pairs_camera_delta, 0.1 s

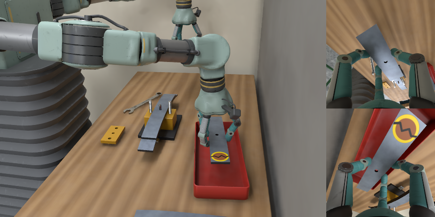R 140 77 841, 13 86 49, -99 7 13, 47, tips 0 -31 147, 22 23 144, -20 23 144. L 87 -250 1259, 5 90 43, 97 5 -22, 49, tips 0 34 148, 27 -20 145, -22 -20 144. Base. Camera 1368, -4 -90 -44

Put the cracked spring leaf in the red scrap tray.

R: position x=+0 y=+12 z=+6 rotation rx=+0.3 ry=-0.1 rz=+0.2 grip=-15 thumb thumb_x=+0 thumb_y=+28 thumb_z=-12 index index_x=-10 index_y=-17 index_z=-6 middle middle_x=+11 middle_y=-18 middle_z=-7 | L: position x=+0 y=-1 z=-1 rotation rx=-0.1 ry=+0.0 rz=+0.0 grip=-15 thumb thumb_x=+0 thumb_y=-31 thumb_z=-13 index index_x=-2 index_y=+18 index_z=-3 middle middle_x=+3 middle_y=+22 middle_z=-5 | base forward=+0 left=+0 turn_left=+0.0
